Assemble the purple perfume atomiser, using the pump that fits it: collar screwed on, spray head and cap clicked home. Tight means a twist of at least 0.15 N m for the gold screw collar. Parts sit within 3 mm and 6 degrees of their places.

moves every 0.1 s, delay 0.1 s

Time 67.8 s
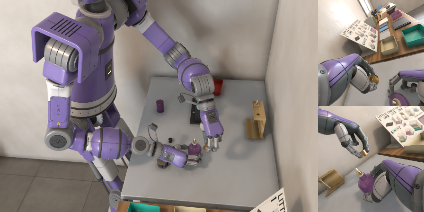C540 R518757486569547555562500422046t515516624i524577626m506577626r490543556e399712471 L529732475501600499469501595019t515472624i524437625m507438625r490458557e505697569

L479500525500505501500r500499499
L487513515
L494512506t501486496i498507498m499507497
Rt500515498m500494499 L498505501501501500500t501489497i498506498m499506498
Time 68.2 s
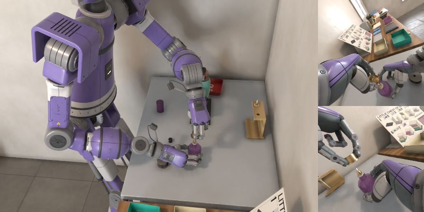C540 R518757486569547555562500422046t515516624i524577626m506577626r490543556e399712471 L520731486500600499475500597019t515472624i524437625m507438625r490457556e502699581

hold
L501500500
Lm500505498
L500502501498500496500
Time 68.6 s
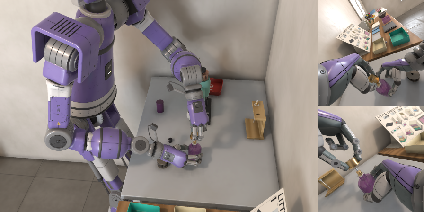C540 R518757485569547555562500422046t515516624i524577626m506577626r490543556e399712471 L519732486500600500476500597020t515473624i524437625m506439625r490457556e502699581

L499506502497500493500
L499515502498500495500
L500522501
L501522501
